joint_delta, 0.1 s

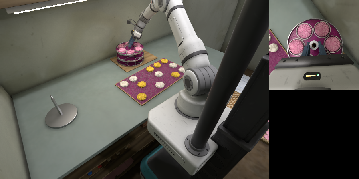R joints 20 50 73 38 58 78, 743 -119 941, 26 46 -85, 87 -49 1, 27. Torso joints 500. Base. Camera -183 499 1469, 61 -42 -67, -60 -80 -4

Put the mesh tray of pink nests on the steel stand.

R500478494491522520473
